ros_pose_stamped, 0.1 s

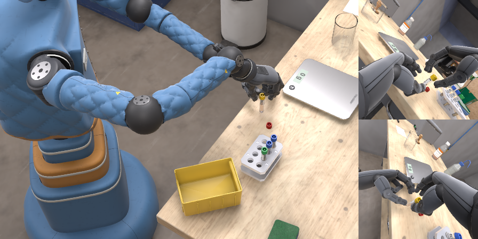R 650 -275 78, 1 0 -100, 99 13 1, 32, tips 17 22 124, 26 70 124, 6 71 125, -13 41 65. L 656 -251 40, 3 -99 -10, -100 -3 0, 32, tips 17 -22 123, 26 -71 124, 6 -71 125, -13 -40 66. Camera 314 -1375 1409, 5 62 -78, 98 -17 -7
right_pose: {position: {x: 0.6497, y: -0.2753, z: 0.0776}, orientation: {x: 0.660, y: 0.751, z: 0.001, w: 0.003}}
right_gripper: {position: 0.0323}
right_thumb: {thumb_x: 0.0166, thumb_y: 0.0221, thumb_z: 0.1235}
right_index: {index_x: 0.0257, index_y: 0.0704, index_z: 0.1243}
right_middle: {middle_x: 0.0056, middle_y: 0.0714, middle_z: 0.1247}
right_ring: {ring_x: -0.0132, ring_y: 0.0408, ring_z: 0.0654}
left_pose: {position: {x: 0.6562, y: -0.2513, z: 0.0396}, orientation: {x: 0.530, y: -0.517, z: 0.481, w: 0.469}}
left_gripper: {position: 0.0321}
left_thumb: {thumb_x: 0.0171, thumb_y: -0.0225, thumb_z: 0.1234}
left_index: {index_x: 0.0257, index_y: -0.0712, index_z: 0.1242}
left_middle: {middle_x: 0.0056, middle_y: -0.0710, middle_z: 0.1245}
left_ring: {ring_x: -0.0131, ring_y: -0.0404, ring_z: 0.0665}

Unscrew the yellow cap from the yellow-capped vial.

right_pose: {position: {x: 0.6500, y: -0.2753, z: 0.0772}, orientation: {x: 0.660, y: 0.751, z: 0.001, w: 0.003}}
right_gripper: {position: 0.0329}
right_thumb: {thumb_x: 0.0167, thumb_y: 0.0214, thumb_z: 0.1232}
right_index: {index_x: 0.0256, index_y: 0.0701, index_z: 0.1248}
right_middle: {middle_x: 0.0056, middle_y: 0.0721, middle_z: 0.1244}
right_ring: {ring_x: -0.0134, ring_y: 0.0409, ring_z: 0.0660}
left_pose: {position: {x: 0.6560, y: -0.2514, z: 0.0395}, orientation: {x: 0.530, y: -0.517, z: 0.481, w: 0.469}}
left_gripper: {position: 0.0323}
left_thumb: {thumb_x: 0.0172, thumb_y: -0.0224, thumb_z: 0.1234}
left_index: {index_x: 0.0255, index_y: -0.0713, index_z: 0.1242}
left_middle: {middle_x: 0.0056, middle_y: -0.0714, middle_z: 0.1241}
left_ring: {ring_x: -0.0133, ring_y: -0.0403, ring_z: 0.0666}
